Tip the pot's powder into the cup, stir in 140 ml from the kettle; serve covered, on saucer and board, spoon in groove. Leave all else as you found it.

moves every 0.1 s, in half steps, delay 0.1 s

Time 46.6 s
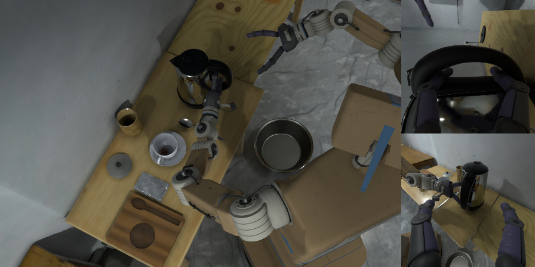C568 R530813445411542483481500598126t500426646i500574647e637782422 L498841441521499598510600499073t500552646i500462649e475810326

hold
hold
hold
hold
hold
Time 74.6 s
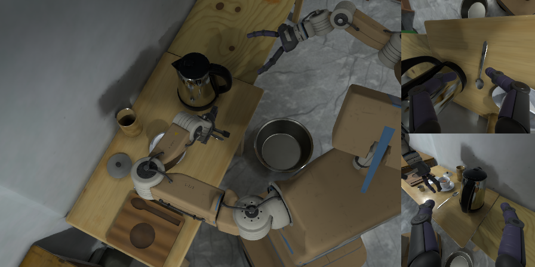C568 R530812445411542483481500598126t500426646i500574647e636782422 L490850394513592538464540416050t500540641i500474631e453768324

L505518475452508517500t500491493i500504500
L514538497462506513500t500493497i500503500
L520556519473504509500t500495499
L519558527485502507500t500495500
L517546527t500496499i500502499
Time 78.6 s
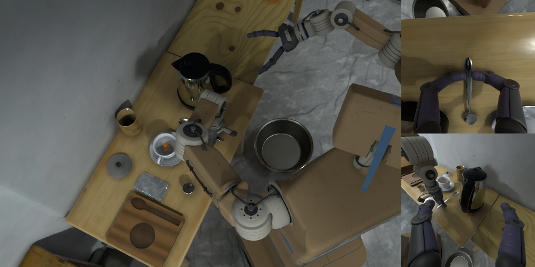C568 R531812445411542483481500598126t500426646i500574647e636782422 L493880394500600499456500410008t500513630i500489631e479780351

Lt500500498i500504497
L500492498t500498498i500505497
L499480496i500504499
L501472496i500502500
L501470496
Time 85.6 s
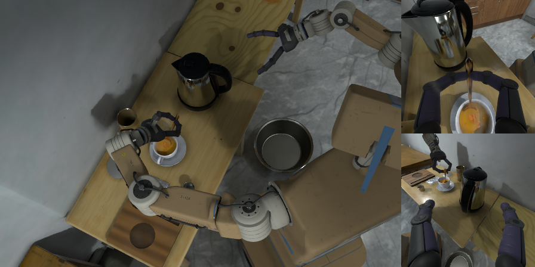C568 R530812445411542483481500598126t500426646i500574647e636782422 L460839395562553558568500427002t500511630i500493630e450778311

L496496468
L480496481
L471496497
L479494516
L493494528
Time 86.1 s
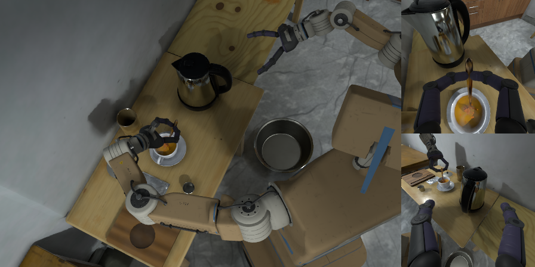C568 R530812445411542483481500598126t500426646i500574647e636782422 L457839390562553558569500427002t500511630i500493630e449778308

L514496528
L530496519
L536498497
L528496478
L512494469
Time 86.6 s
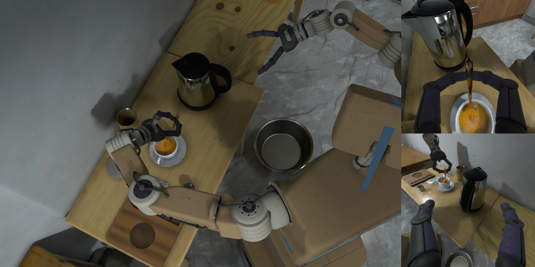C568 R530812445411542483481500598126t500426646i500574647e637782422 L461839395562553558569500427002t500511630i500493630e450779308

L496496468
L480498479
L473498497
L479494518
L493494530
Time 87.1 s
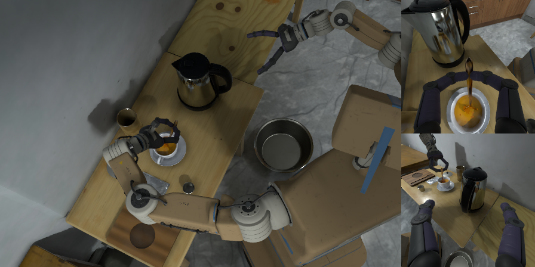C568 R530812445411542483481500598126t500426646i500574647e636782422 L457839390562553558569500427002t500511630i500493630e449778308

L514496528
L530496517
L534496496
L530496478
L512496469
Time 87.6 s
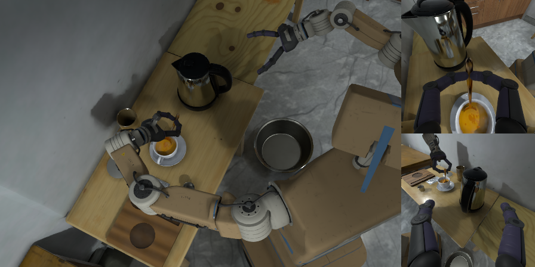C568 R530812445411542483481500598126t500426646i500574647e637782422 L460839395562553558568500427002t500511630i500493630e450779311

L496496468
L480496481
L473498497
L481496516
L493496528e510490553
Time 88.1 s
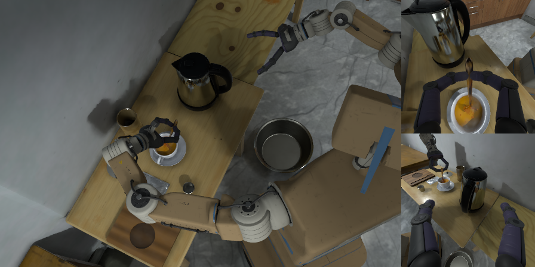C568 R530812445411542483481500598126t500426646i500574647e636782422 L456839391562553558569500427002t500511630i500493630e450778311

L514496528e508496531
L528494519e503506506
L536496497
L530496478
L512494469
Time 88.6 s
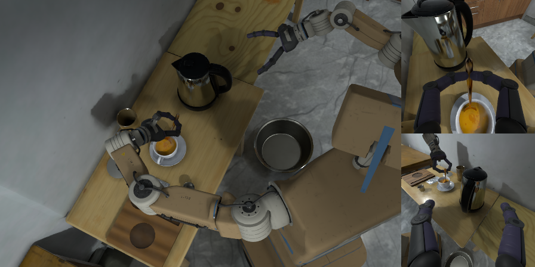C568 R530812445411542483481500598126t500426646i500574647e637782422 L461839395562553558569500427002t500511630i500493630e450779308

L494496469
L480498479
L473498497
L481496518
L493496530
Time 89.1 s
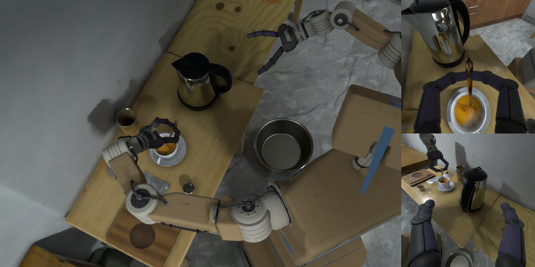C568 R530812445411542483481500598126t500426646i500574647e636782422 L457839390562553558569500427002t500511630i500493630e449778308

L514496528
L530496517
L534496498
L528496478
L514494469
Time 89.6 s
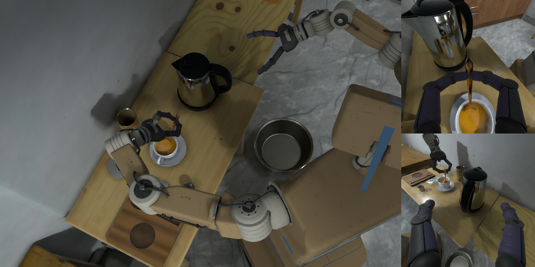C568 R530812445411542483481500598126t500426646i500574647e637782422 L460839395562553558568500427002t500511630i500493630e450779312

L496496466
L480496479
L473496497
L481496518
L493496530
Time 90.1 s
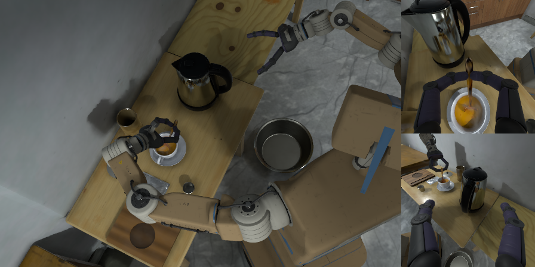C568 R530812445411542483481500598126t500426646i500574647e636782422 L457838390562553558569500427002t500511630i500493630e449779308

L514496528
L530496517
L534496498500500500500
L531496480
L514496469
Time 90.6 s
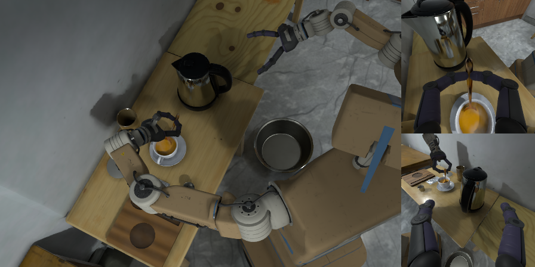C568 R530812445411542483481500598126t500426646i500574647e637782422 L460838395562553558568500427002t500511630i500493630e451779312

L496496466
L480496479
L473498497
L481496518
L493494528
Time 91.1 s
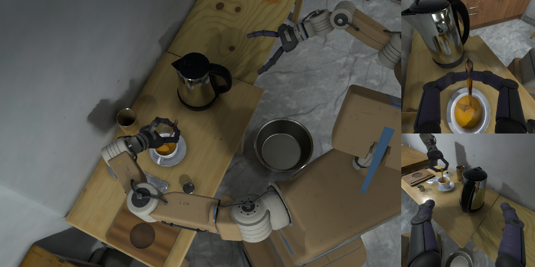C568 R530812445411542483481500598126t500426646i500574647e636782422 L457839390562553558568500427002t500511630i500493630e450779309

L513494524
L527496515500500502500
L523496506
hold
hold
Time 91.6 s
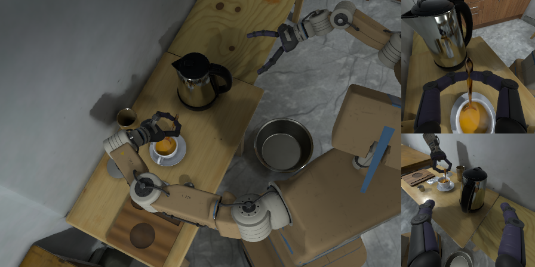C568 R530812445411542483481500598126t500426646i500574647e637782422 L459838396562553558568500427002t500511630i500493630e451779314

hold
hold
hold
hold
hold
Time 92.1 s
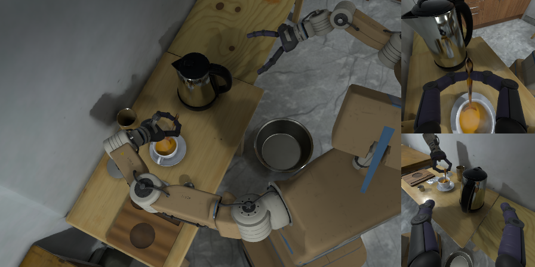C568 R530812445411542483481500598126t500426646i500574647e636782422 L459838396562553558568500427002t500511630i500493630e451779314

L518498488
L528498476
L516496468
L498494468
L482496481
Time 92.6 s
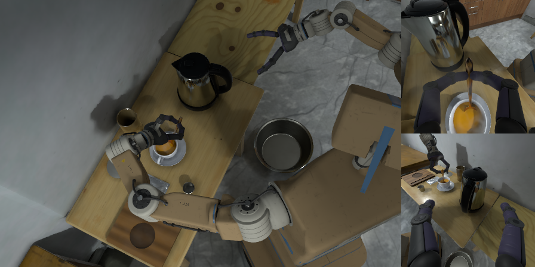C568 R530812445411542483481500598126t500426646i500574647e636782422 L462839392562553558568500427002t500511630i500493630e450781307

L473498497
L479496518
L493494530
L514494528
L530496517
